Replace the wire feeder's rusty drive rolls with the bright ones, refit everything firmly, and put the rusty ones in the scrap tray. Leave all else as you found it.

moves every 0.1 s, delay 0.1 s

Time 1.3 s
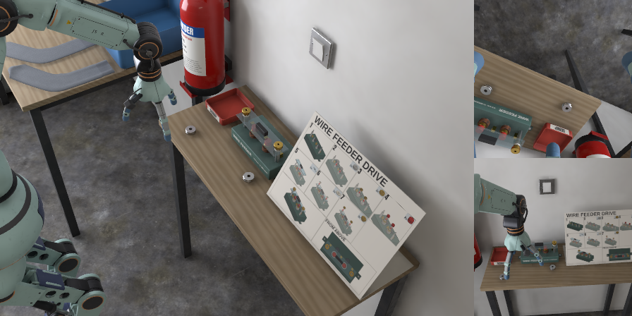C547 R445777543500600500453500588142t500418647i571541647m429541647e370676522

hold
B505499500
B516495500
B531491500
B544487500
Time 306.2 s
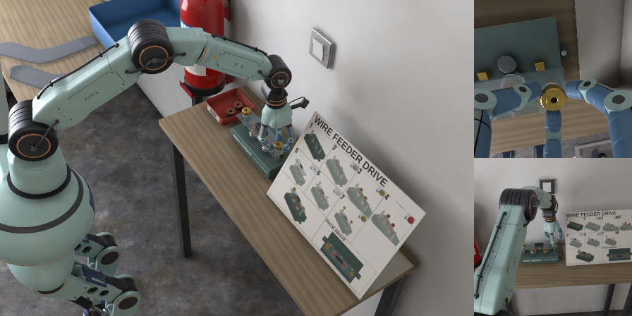C547 R531812553509599492509492401029t500478646i519511647m481511646e449714538

R500500500495447505500t500499500m499500500
R500501500495446504500t500498501
R500500500496446504500i500500499m498501500
R500500500496446505500
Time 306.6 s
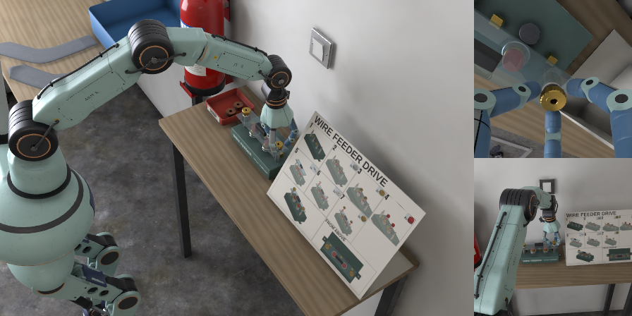C547 R531812553509599492578488439032t500476646i521512647m480512646e449714538

R500500500495446505500t500499500
R500500500495447504500
R500500500495447504500
R500500500495446505500
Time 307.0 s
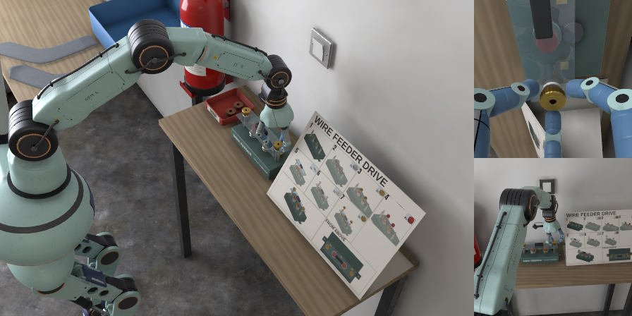C547 R531812552509599492597494525033t500475646i521512646m479512646e449714538

R500500500495445505500
R500500500495446505500
R500500500495447504500
R500500500496447504500
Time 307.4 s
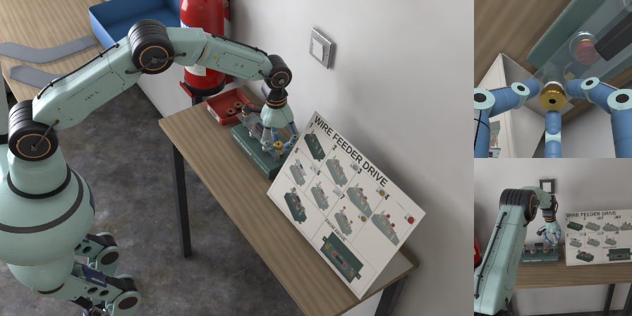C547 R531812552509599492557502582033t500475646i521512646m479512646e449714538

R500500500496446505500
R500500500495445505500
R500500500495446504500
R500500500495446504500
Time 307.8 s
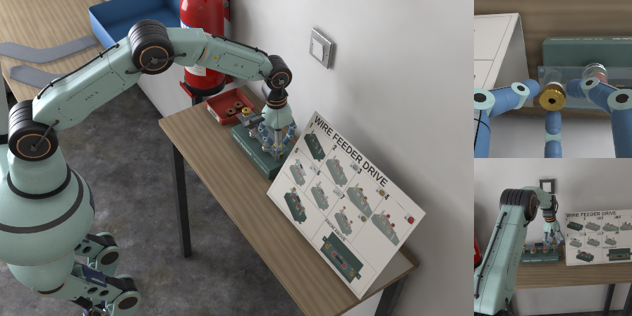C547 R531812553508599492480509598033t500475646i521512646m479512646e449714538

R500500500495448504500
R500500500496455504500
R500500500497467503500
R500500500498482501500
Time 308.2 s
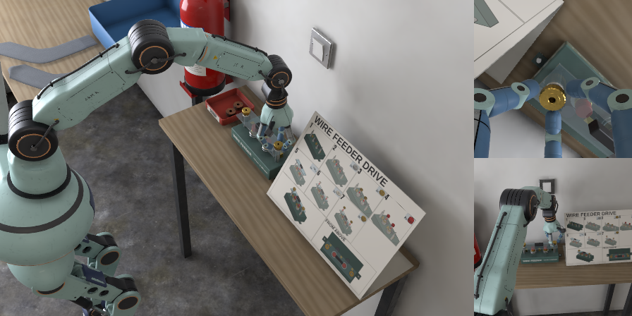C547 R531812552508599492424511565033t500475646i521512646m479512646e449714538

hold
R500500500500499500500
R500500500
hold
Rt500504500i496498500m503498500
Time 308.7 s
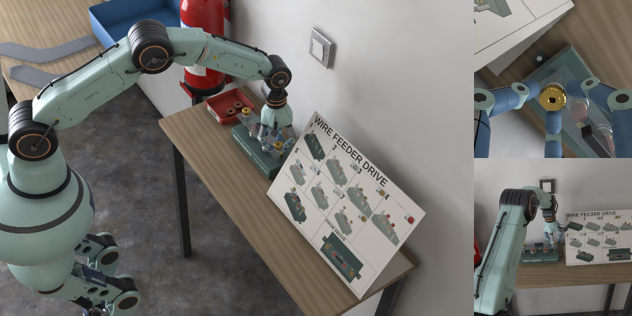C547 R531812552509599492421512560033t500476646i521512646m479512646e449714538

R500500500500501500500
R500500500500502500500t500504500m503498500
R500500500501504500500t500504500i496498500m504498500
R500500500501506500500t500499500i499499500
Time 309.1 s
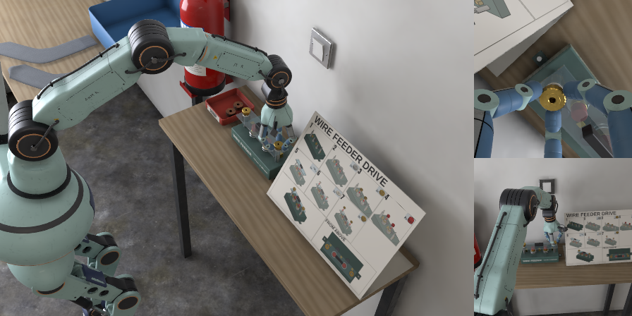C547 R531812552508599492423511562025t500479647i518510647m482510646e449714538

R500500500501511499500t500499500i501500500m504498500
R500500500501519498500t500504498i495497498m503498498
R500500500502530497500t500511496i488493494m510494494
R500500500504541497500i487493494m510493494
